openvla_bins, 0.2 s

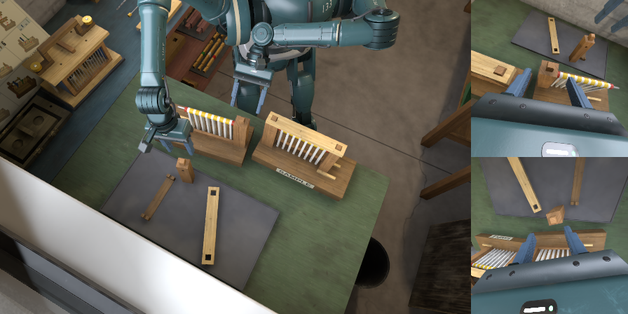R -157 -24 901, 15 51 85, -96 -14 26, 56. L 32 -156 964, -24 91 34, -95 -29 10, 71. Base. Camera 1907, 1 -38 -92

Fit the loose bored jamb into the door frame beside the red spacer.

128 140 138 142 107 126 130 128 128 128 128 128 128 164 128 128 128
